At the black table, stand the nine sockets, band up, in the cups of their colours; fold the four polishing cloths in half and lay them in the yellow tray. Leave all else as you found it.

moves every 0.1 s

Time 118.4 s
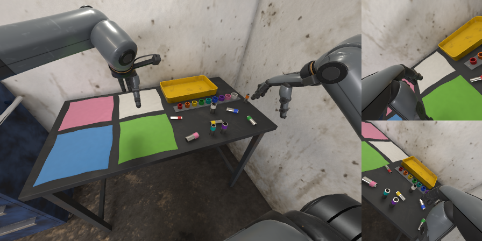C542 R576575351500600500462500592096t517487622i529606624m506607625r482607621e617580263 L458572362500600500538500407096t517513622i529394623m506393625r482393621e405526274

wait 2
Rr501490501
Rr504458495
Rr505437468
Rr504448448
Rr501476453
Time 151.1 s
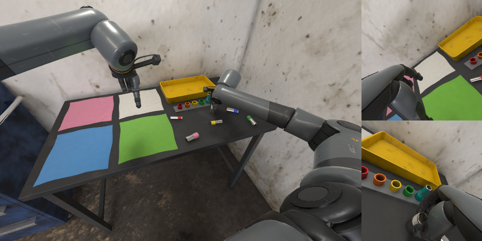C542 R543615404500600500504500600020t517527623i525563625m506564625r487540566e599571307 L458572362500600500538500407071t517513622i529395624m506456575r487460567e405526274

Rt501512497i500494498m500496498r500500497
Rt502514497i499493498m500495498r500500497
Rt502514496i499492497r500500497
Rr500500497
R500498500t502515496m500494497r500500497
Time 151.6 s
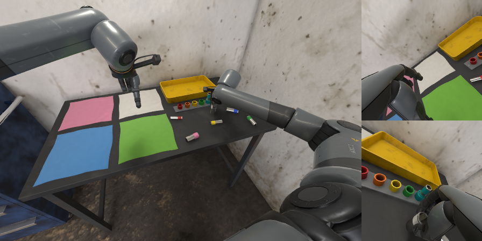C542 R543615404500600500504500600020t516528623i525564625m506564624r487540561e599571307 L458572362500600500538500407071t517513622i529395624m506456575r487460567e405526274

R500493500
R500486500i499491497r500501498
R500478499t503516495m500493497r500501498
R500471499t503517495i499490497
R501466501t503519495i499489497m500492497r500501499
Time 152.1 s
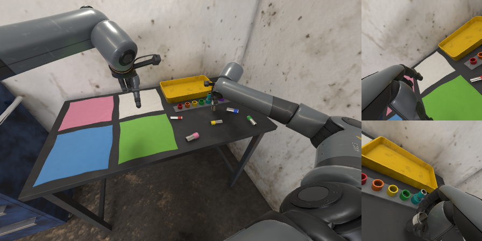C542 R543607403500600500504500600019t517528623i525564625m506564624r487541557e599568307 L458572362500600500538500407071t517513622i529395624m506456575r487460567e405526274

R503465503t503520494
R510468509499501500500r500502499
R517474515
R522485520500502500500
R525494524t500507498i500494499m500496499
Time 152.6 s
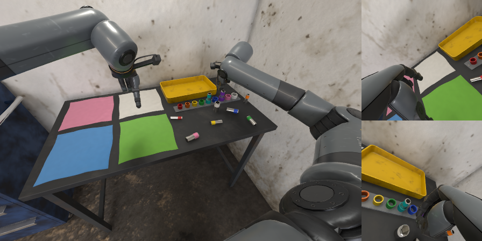C542 R548593409501600500505500600000t519543619i524555622m506557621r486543556e597563310 L458572362500600500538500407071t517513622i529395624m506456575r487460567e405526274

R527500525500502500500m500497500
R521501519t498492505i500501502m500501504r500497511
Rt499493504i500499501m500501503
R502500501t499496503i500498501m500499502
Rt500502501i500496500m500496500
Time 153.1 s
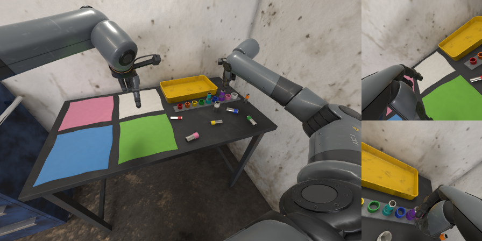C542 R558593418501600500508500600001t517537623i524554624m506556624r487540567e594563313 L458572362500600500538500407071t517513622i529395624m506456575r487460567e405526274

Rt500504500m500496500
R499500499t500495500i501507500m500506500
R497501497t500488500i501512501m500513501
R494502494t500483500i501515500m500518500
R492504491t500481500i502519500m500518500
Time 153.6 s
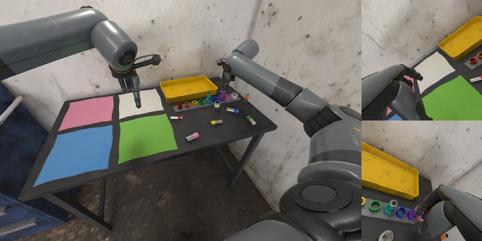C542 R557593416501600500508500600018t517529624i525563625m506565625r487540567e595564312 L458572362500600500538500407071t517513622i529395624m506456575r487460567e405526274

R490505489500501500500t500484500i502517500m500516500
R488506488i501512500m500510500
R487507487
R487509487500501500500
R489512489
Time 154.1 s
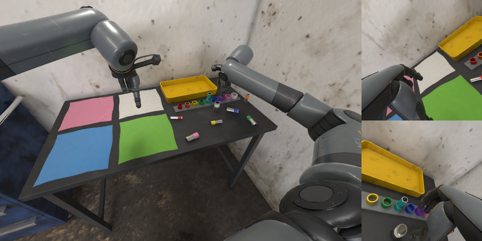C542 R551597410501600500509500600050t517514624i527580625m506580624r487540567e597565310 L458572362500600500538500407071t517513622i529395624m506456575r487460567e405526274

R492515492
R495518495
R498520498
R500521499
R500521500
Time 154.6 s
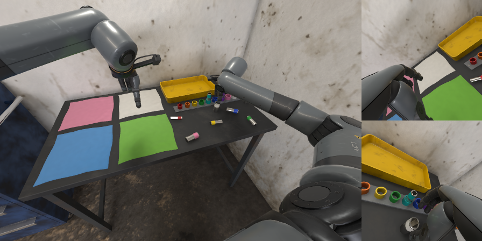C542 R548605407501600500509500600050t517513624i527580625m506580624r487540567e598569308 L458572362500600500538500407071t517513622i529395624m506456575r487460567e405526274

R500519500
R500518500
R500515500
R500512500
R500507500
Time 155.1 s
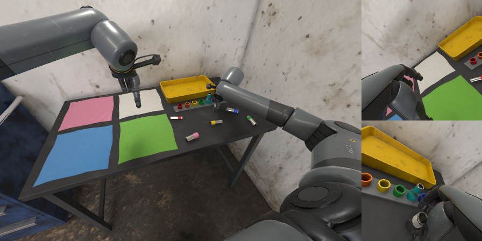C542 R548615407500600500509500600050t517513624i527580625m506580624r487540567e597572307 L458572362500600500538500407071t517513622i529395624m506456575r487460567e405526274

R500503500
hold
hold
Rt500506500i500495500m500496500
Rt500507500m500495500
Ri499495500m500495500
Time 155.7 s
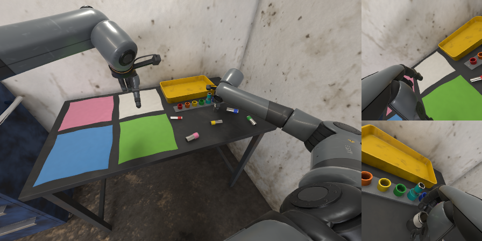C542 R548616407500600500509500600043t517518624i526577625m506577624r487540567e597573307 L458572362500600500538500407071t517513622i529395624m506456575r487460567e405526274

Rt500505500i499494500m500495500
Rt500504500i499494500m500495500
Rt500504500i499494500m500495500
Rt500504500i499494500m500495500
Rt500504500i499494500m500495500
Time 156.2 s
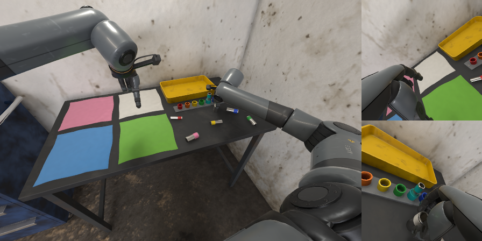C542 R548616407500600500509500600029t517524624i525568625m506570624r487540567e597573307 L458572362500600500538500407071t517513622i529395624m506456575r487460567e405526274

Rt500505500i499494500m500495500
Rt500505500i499493500m500495500
Rt500500499i500499499m500495500
Rt500505499i500496499m500499500r500500499
Rt501518495i499491497m500494497r500500497
